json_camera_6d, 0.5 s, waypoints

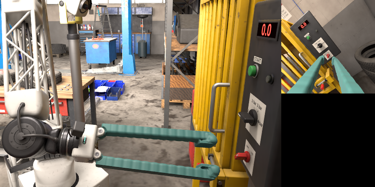R 157 149 560, 99 12 8, -7 88 -47, 45. Camera 1304, 0 -96 -29
{"arm": {"position": [0.157, 0.149, 0.560], "rotation": [0.122, -0.458, -0.880, -0.069, 0.881, -0.468], "gripper": 0.045}}

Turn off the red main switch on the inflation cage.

{"arm": {"position": [0.208, 0.148, 0.557], "rotation": [-0.046, -0.474, -0.879, -0.067, 0.880, -0.470], "gripper": 0.034}}
